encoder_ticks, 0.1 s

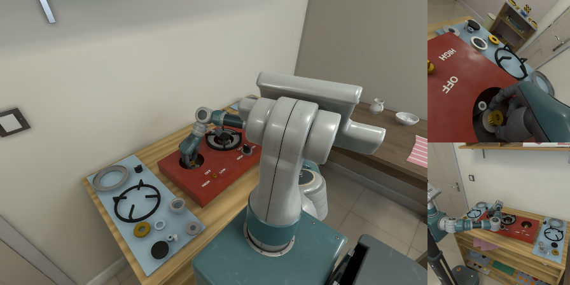R joints 71 56 -71 80 114 -76 -68, 555 -229 905, 0 2 -100, 6 100 2, 9, tips 1 30 124, 31 63 126, 6 45 70, -10 42 62, -22 40 56. Torso joints 657. Base. Camera -24 183 1558, 57 -55 -61, -71 -70 -4
2857,2684,1241,2958,3343,1187,1272,9,1,30,124,31,63,126,6,45,70,-10,42,62,-22,40,56,657,0,0,2048

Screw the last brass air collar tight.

2857,2684,1241,2958,3343,1187,1272,0,8,42,123,26,51,123,7,45,69,-10,42,62,-21,40,55,657,0,0,2048
